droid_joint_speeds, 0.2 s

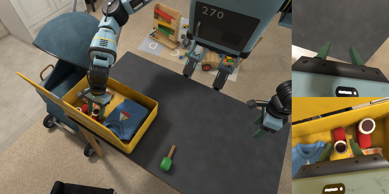R joints 79 39 -77 66 57 -52 33, 649 -333 56, 42 0 -91, 1 -100 0, 56. L joints 112 63 -116 122 -107 67 -23, 405 303 151, 9 0 -100, -99 -9 -9, 60. Torso joints 459. Base. Camera 888 90 806, -48 -30 -82, -52 85 0

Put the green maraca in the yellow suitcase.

[0.03, 0.15, 0.02, 0.29, -0.04, -0.13, 0.12, 0.49, 0.00, 0.00, 0.00, 0.00, 0.00, 0.00, 0.00, 0.45, 0.000, 0.000, 0.000, 0.00]
